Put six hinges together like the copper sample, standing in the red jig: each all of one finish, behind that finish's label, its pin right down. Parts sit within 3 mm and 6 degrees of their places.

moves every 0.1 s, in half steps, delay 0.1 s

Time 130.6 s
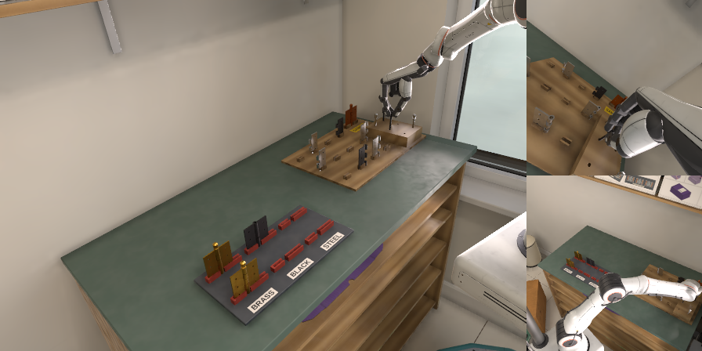C531 R598641569495600506431492572000t522554676i534575678m509575678r486557585l470557577e633538449

R479450476l500501497
R463470458t501510497i498495498r500502498l500501498
R447482441500500500500t501512496i498494497m500495497l500501499
R435490430m499494497r499502499
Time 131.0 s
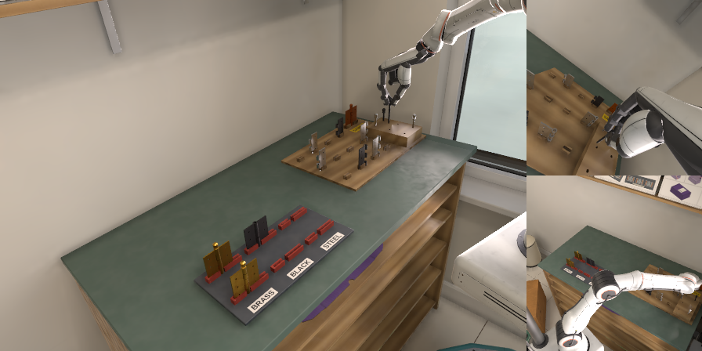C531 R594628563494600506431492572000t522554676i534575678m509575678r486559581l469559573e632533442

R428492424t501513496i499493497r499502499
R425492421500500500500
R427492422
R427492422
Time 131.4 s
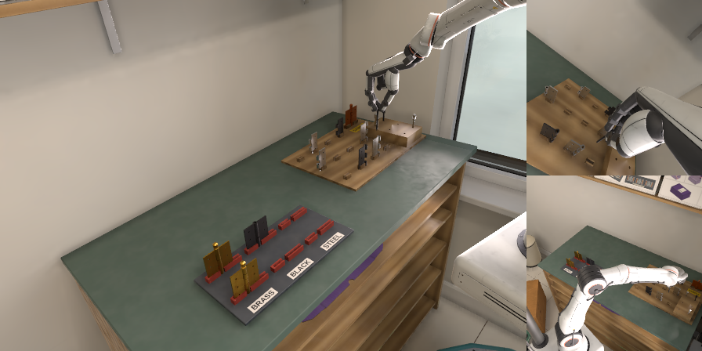C531 R579626547495600507431491572000t522556675i534575678m508573677r485561580l469559572e628526428

R429492422
R429492422
R427492422
R427490422500500502500
